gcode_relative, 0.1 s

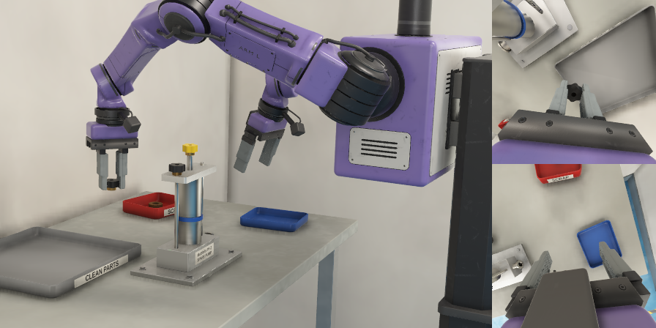R 467 -174 982, 35 -3 -94, -10 -100 0, 94. L 599 186 983, 1 0 -100, 60 80 1, 26. Base. Camera -411 1482 1348, 47 -86 -19, -88 -48 3

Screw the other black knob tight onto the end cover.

T2 G91 G1 X-7.5 Y-5.7 Z18.2 A0.2 B-0.2 C11.0 S0.0
